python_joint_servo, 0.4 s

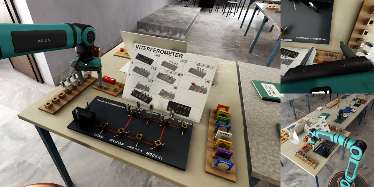R joints -12 -5 108 -1 77 -22, 590 113 135, 1 -1 -100, -56 83 -1, 80. Base. Camera 200 -468 580, 64 47 -61, 61 -79 3
arm.servo_j([-0.214, -0.090, 1.881, -0.009, 1.342, -0.376])
arm.gripper.move(0.080)
base.move(0.000, 0.000, 0.000)

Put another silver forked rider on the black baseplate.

arm.servo_j([-0.436, -0.073, 1.869, 0.003, 1.336, 0.111])
